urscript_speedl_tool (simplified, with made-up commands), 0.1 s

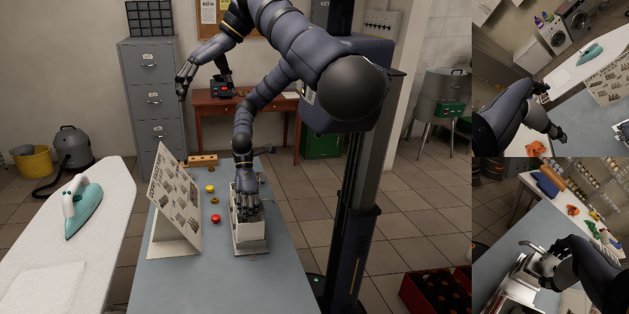R 41 638 859, 1 100 -1, 13 -1 -99, 52, tips 15 12 124, 21 79 126, 4 79 125, -12 80 122, -28 75 109. L -69 196 706, 0 100 0, 99 0 11, 96, tips 15 12 123, 21 -106 124, 4 -106 125, -13 -107 122, -28 -104 102. Base. Camera 807, -1 46 89, 100 2 0

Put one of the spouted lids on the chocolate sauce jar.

right: speedl(in_tool([0.002, -0.003, 0.046, 0.00, 0.00, 0.00]), a=5)
right: rq_move(155)
right: set_thumb([0.000, 0.000, 0.000])
right: set_index([0.000, 0.000, 0.000])
right: set_middle([0.000, 0.000, 0.000])
right: set_ring([0.000, 0.000, 0.000])
right: set_little([0.000, 0.000, 0.000])
left: speedl(in_tool([0.000, 0.000, 0.000, 0.00, 0.00, 0.00]), a=5)
left: rq_move(0)
left: set_thumb([0.000, 0.000, 0.000])
left: set_index([0.000, 0.000, 0.000])
left: set_middle([0.000, 0.000, 0.000])
left: set_ring([0.000, 0.000, 0.000])
left: set_little([0.000, 0.000, 0.000])
set_base([0.000, 0.000, 0.00])
